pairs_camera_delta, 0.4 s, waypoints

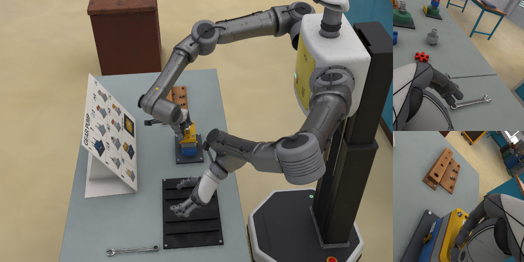R -52 14 1740, 24 73 64, 12 -67 73, 0, tips 18 39 122, 19 62 124, 7 47 71, -11 44 63. L -61 212 1456, -76 31 57, 12 -80 59, 68, tips 12 -9 134, 26 -93 135, 7 -93 135, -11 -44 71. Base. Camera 1279, -3 -75 -66

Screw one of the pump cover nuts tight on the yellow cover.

R: position x=+0 y=-2 z=-1 rotation rx=-0.3 ry=-11.4 rz=-10.2 grip=+2 thumb thumb_x=+0 thumb_y=-1 thumb_z=+0 index index_x=+0 index_y=+1 index_z=+0 middle middle_x=+0 middle_y=+0 middle_z=+2 ring ring_x=+0 ring_y=-1 ring_z=+2 | L: position x=+0 y=+0 z=+0 grip=+1 thumb thumb_x=+0 thumb_y=+0 thumb_z=+0 index index_x=+0 index_y=+0 index_z=+0 middle middle_x=+0 middle_y=-1 middle_z=+0 ring ring_x=+0 ring_y=+0 ring_z=-1 | base forward=+0 left=+0 turn_left=+0.0
